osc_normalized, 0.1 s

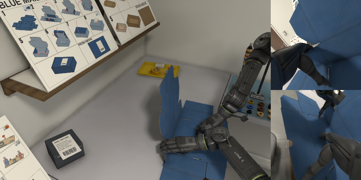R 355 -113 765, -5 -7 -100, 63 77 -9, 81, tips 13 -31 89, 18 110 90, 3 111 90, -11 111 88, -26 105 70. L 456 102 800, 49 9 -87, -70 -55 -45, 81, tips 13 16 100, 17 -97 100, 4 -96 102, -11 -97 98, -24 -93 81. Base. Camera 214 721 1507, 48 -69 -54, -82 -57 0

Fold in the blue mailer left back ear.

[0.000, 0.000, 0.000, 0.000, 0.000, 0.000, -1.00, 0.000, 0.000, 0.000, 0.000, 0.000, 0.000, 0.000, 0.000, 0.000, 0.000, 0.000, 0.000, 0.000, 0.000, 0.000, -0.004, -0.002, -0.011, 0.000, 0.000, 0.000, -1.00, 0.000, 0.000, 0.000, 0.006, 0.004, 0.003, 0.000, 0.000, 0.000, 0.000, 0.000, 0.000, 0.000, 0.000, 0.000, 0.000, 0.000, 0.000]
